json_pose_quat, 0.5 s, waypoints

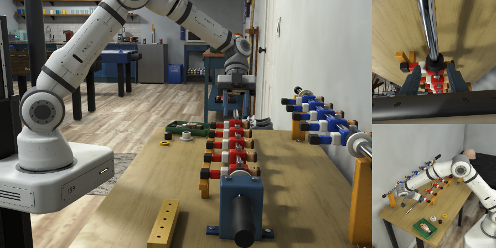R 538 247 96, 16 -61 -77, 97 25 0, 45. Camera 815 -848 331, -36 91 -23, 93 37 0
{"arm": {"position": [0.538, 0.247, 0.096], "rotation": [0.266, 0.577, 0.744, -0.207], "gripper": 0.045}}

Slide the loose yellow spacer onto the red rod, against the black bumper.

{"arm": {"position": [0.492, 0.229, 0.127], "rotation": [0.118, 0.605, 0.782, -0.094]}}
